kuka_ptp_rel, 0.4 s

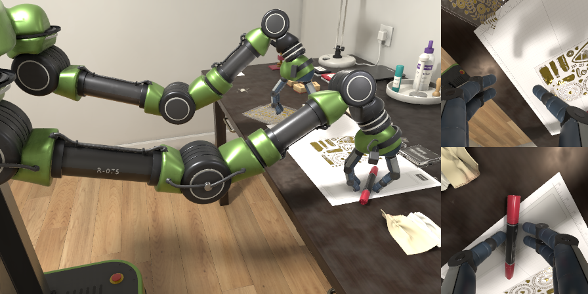R joints -1 64 56 160 87 31, 809 -236 778, -2 5 -100, -83 56 4, 25, tips 0 -22 145, 12 21 147, -12 20 146. L joints -11 66 67 21 -99 164, 744 48 855, -9 -5 -99, 78 -62 -4, 55, tips 0 37 145, 12 -35 146, -12 -35 146. Torso joints 254. Camera 354 -815 1252, 18 86 -48, 97 -22 -4

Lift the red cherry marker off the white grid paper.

R: PTP_REL {A1 -0.36, A2 -0.28, A3 1.46, A4 -1.00, A5 1.67, A6 1.09}
R: SET_thumb({thumb_x 0.0, thumb_y -0.2, thumb_z 0.9})
L: PTP_REL {A1 0.08, A2 0.01, A3 -0.03, A4 0.04, A5 0.02, A6 -0.07}
L: GRIP(56.0)
